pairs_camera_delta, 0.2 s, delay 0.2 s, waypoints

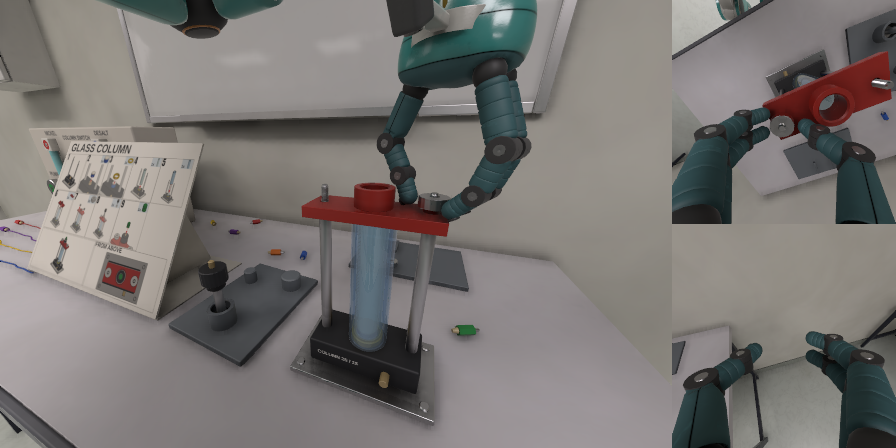R 552 -57 16, 50 24 83, 81 20 -54, 48, tips 0 -33 145, 12 32 146, -12 32 147. L 88 -27 211, -1 93 36, -67 -27 69, 31, tips 0 24 145, 12 -23 147, -12 -23 146. Base. Head 46 21. Camera 1059, 0 -93 -36

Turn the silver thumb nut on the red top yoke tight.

R: position x=+0 y=+0 z=+0 grip=+1 thumb thumb_x=+0 thumb_y=+0 thumb_z=+0 index index_x=+0 index_y=+0 index_z=+0 middle middle_x=+0 middle_y=+0 middle_z=+0 | L: position x=+0 y=-1 z=-2 rotation rx=+0.0 ry=-0.8 rz=-0.2 grip=-11 thumb thumb_x=+0 thumb_y=-6 thumb_z=+0 index index_x=+0 index_y=+7 index_z=+0 middle middle_x=+0 middle_y=+5 middle_z=+0 | base forward=+0 left=+0 turn_left=+0.0 | head pan=-0.2 tilt=+0.0
